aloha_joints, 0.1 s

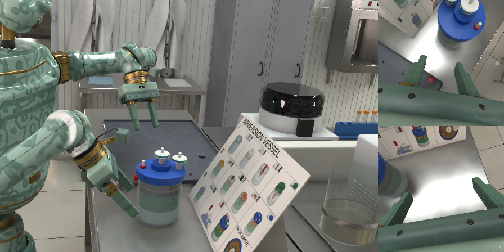R joints 55 47 -30 115 -152 101 -15, 557 -235 1042, 57 31 -76, 47 -88 0, 110. L joints 104 46 -78 128 -128 93 18, 458 105 1096, 42 -31 -85, -60 -80 -1, 52. Torso joints 310. Base. Camera 900 -1082 1522, -24 92 -31, 96 28 9
[1.811, 0.804, -1.365, 2.226, -2.236, 1.630, 0.316, 0.47, 0.954, 0.829, -0.523, 2.012, -2.647, 1.766, -0.265, 1.00, 0.310, 0.000, 0.000, 0.000]

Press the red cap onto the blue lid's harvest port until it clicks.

[1.721, 0.963, -1.363, 2.332, -2.190, 1.526, 0.184, 0.47, 0.954, 0.829, -0.524, 2.011, -2.648, 1.767, -0.265, 1.00, 0.309, 0.000, 0.000, 0.000]
